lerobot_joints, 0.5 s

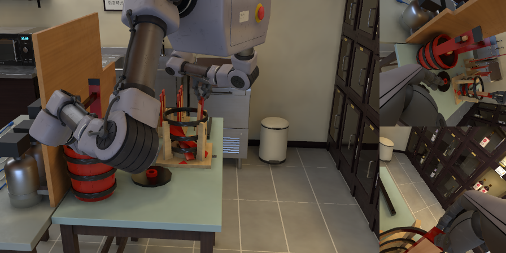R joints 3 24 90 -8 -111 118, 357 -523 264, 4 0 -100, -57 -82 -2, 3, tips 15 38 124, 21 56 126, 5 55 125, -12 43 55, -28 40 51. L joints -28 40 128 90 -60 55, 278 163 363, -30 -95 -8, -72 17 67, 96, tips 15 12 123, 26 -105 124, 5 -106 125, -16 -106 122, -40 -102 103. Torso joints 785. Base. Camera -507 950 795, 49 -79 -37, -85 -53 0
{"right_j1.pos": 3.5, "right_j2.pos": 24.1, "right_j3.pos": 90.1, "right_j4.pos": -7.8, "right_j5.pos": -111.5, "right_j6.pos": 118.5, "right_grip.pos": 3, "right_thumb_x.pos": 14.6, "right_thumb_y.pos": 37.7, "right_thumb_z.pos": 124.1, "right_index_x.pos": 21.2, "right_index_y.pos": 55.6, "right_index_z.pos": 125.6, "right_middle_x.pos": 5.0, "right_middle_y.pos": 55.4, "right_middle_z.pos": 125.5, "right_ring_x.pos": -11.8, "right_ring_y.pos": 43.0, "right_ring_z.pos": 55.2, "right_little_x.pos": -27.6, "right_little_y.pos": 39.6, "right_little_z.pos": 50.6, "left_j1.pos": -28.0, "left_j2.pos": 40.0, "left_j3.pos": 128.0, "left_j4.pos": 89.8, "left_j5.pos": -59.9, "left_j6.pos": 55.1, "left_grip.pos": 100, "left_thumb_x.pos": 15.1, "left_thumb_y.pos": 12.0, "left_thumb_z.pos": 123.1, "left_index_x.pos": 25.9, "left_index_y.pos": -105.5, "left_index_z.pos": 124.4, "left_middle_x.pos": 5.0, "left_middle_y.pos": -106.2, "left_middle_z.pos": 125.3, "left_ring_x.pos": -16.1, "left_ring_y.pos": -106.3, "left_ring_z.pos": 121.7, "left_little_x.pos": -39.7, "left_little_y.pos": -102.1, "left_little_z.pos": 103.2, "t1.pos": 785.4, "forward.pos": 0.0, "left.pos": 0.0, "turn_left.pos": 0.0}

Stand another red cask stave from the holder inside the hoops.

{"right_j1.pos": 0.7, "right_j2.pos": 32.8, "right_j3.pos": 93.6, "right_j4.pos": 6.6, "right_j5.pos": -108.6, "right_j6.pos": 116.6, "right_grip.pos": 0, "right_thumb_x.pos": 20.6, "right_thumb_y.pos": 75.7, "right_thumb_z.pos": 103.2, "right_index_x.pos": 19.2, "right_index_y.pos": 33.7, "right_index_z.pos": 115.3, "right_middle_x.pos": 5.0, "right_middle_y.pos": 36.4, "right_middle_z.pos": 114.6, "right_ring_x.pos": -11.6, "right_ring_y.pos": 42.2, "right_ring_z.pos": 55.8, "right_little_x.pos": -27.4, "right_little_y.pos": 39.7, "right_little_z.pos": 50.6, "left_j1.pos": -28.0, "left_j2.pos": 40.1, "left_j3.pos": 128.0, "left_j4.pos": 89.8, "left_j5.pos": -59.9, "left_j6.pos": 55.1, "left_grip.pos": 100, "left_thumb_x.pos": 15.0, "left_thumb_y.pos": 12.0, "left_thumb_z.pos": 123.1, "left_index_x.pos": 25.9, "left_index_y.pos": -105.4, "left_index_z.pos": 124.4, "left_middle_x.pos": 5.0, "left_middle_y.pos": -106.2, "left_middle_z.pos": 125.3, "left_ring_x.pos": -16.1, "left_ring_y.pos": -106.3, "left_ring_z.pos": 121.7, "left_little_x.pos": -39.7, "left_little_y.pos": -102.0, "left_little_z.pos": 103.2, "t1.pos": 785.4, "forward.pos": -0.1, "left.pos": -0.2, "turn_left.pos": 0.0}
